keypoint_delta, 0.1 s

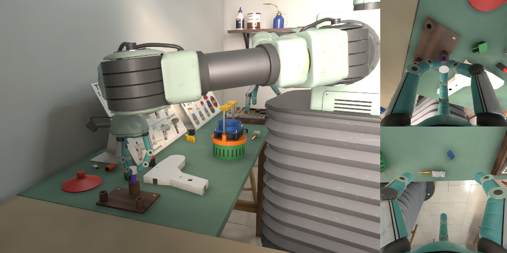R 275 255 1208, 0 100 1, 80 0 60, 131, tips 0 -73 146, 63 37 147, -64 36 147. L -155 306 726, 0 100 0, -58 0 81, 17, tips 0 16 146, 13 -8 146, -15 -8 146. Base. Camera 385, -1 27 96, 100 3 0

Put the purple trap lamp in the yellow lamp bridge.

R500500500496500497504500503t500500500i500501500m500500500 L501477500508499488491499512t500491495i487507492m513507493 B500500500
